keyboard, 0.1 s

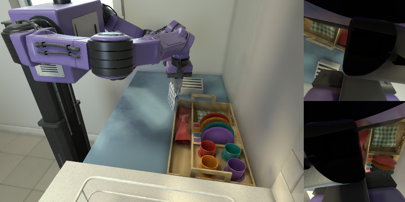R 98 395 710, -1 99 13, 100 0 7, 3. L 93 394 791, 1 99 -14, -100 0 -7, 3. Base. Camera 1405, -1 54 84, 100 2 0

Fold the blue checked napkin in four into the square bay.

R> d3 r1 e3 x1 L> d8 r1 w1 e3 x1
